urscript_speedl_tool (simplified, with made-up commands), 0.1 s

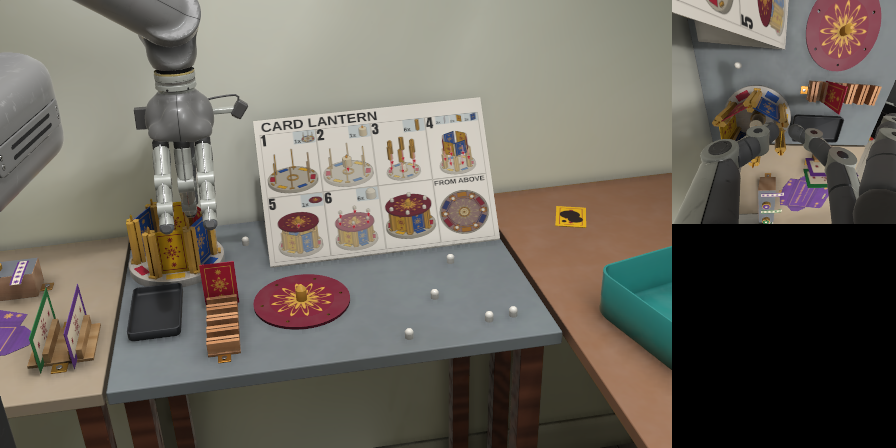R -262 549 1161, -2 100 -7, 16 -7 -98, 12, tips 0 -19 176, 30 124 158, 0 16 178, -30 124 158. Camera 688, -3 46 89, 100 6 0

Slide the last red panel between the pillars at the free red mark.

speedl(in_tool([0.073, 0.219, 0.043, 0.01, 0.03, 0.00]), a=5)
rq_move(236)
set_thumb([0.000, 0.000, 0.000])
set_index([0.000, 0.000, 0.000])
set_middle([0.000, 0.000, 0.000])
set_ring([0.000, 0.000, 0.000])
